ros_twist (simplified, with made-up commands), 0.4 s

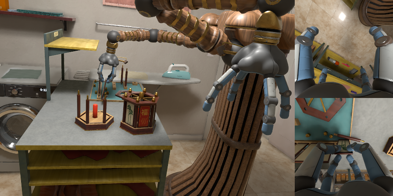R 716 -222 144, 14 2 -99, 58 81 10, 31, tips 0 -25 179, 26 0 179, 0 25 179, -25 0 179. L 202 656 340, 0 0 -100, 0 -100 0, 195, tips 0 110 179, 110 0 179, 0 -110 179, -110 0 179. Base. Camera 511 1218 544, -6 -94 -33, -99 2 10

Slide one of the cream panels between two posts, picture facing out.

right_twist: {linear: {x: 0.000, y: 0.000, z: 0.000}, angular: {x: 0.00, y: 0.00, z: 0.00}}
right_gripper: {position: 0.011}
right_thumb: {thumb_x: 0.000, thumb_y: 0.027, thumb_z: 0.000}
right_index: {index_x: -0.031, index_y: 0.000, index_z: 0.000}
right_middle: {middle_x: 0.000, middle_y: -0.029, middle_z: 0.000}
right_ring: {ring_x: 0.029, ring_y: 0.000, ring_z: 0.000}
left_twist: {linear: {x: 0.000, y: 0.000, z: 0.000}, angular: {x: 0.00, y: 0.00, z: 0.00}}
left_gripper: {position: 0.195}
left_thumb: {thumb_x: 0.000, thumb_y: 0.000, thumb_z: 0.000}
left_index: {index_x: 0.000, index_y: 0.000, index_z: 0.000}
left_middle: {middle_x: 0.000, middle_y: 0.000, middle_z: 0.000}
left_ring: {ring_x: 0.000, ring_y: 0.000, ring_z: 0.000}
cmd_vel: {linear: {x: 0.000, y: 0.000}, angular: {z: 0.000}}
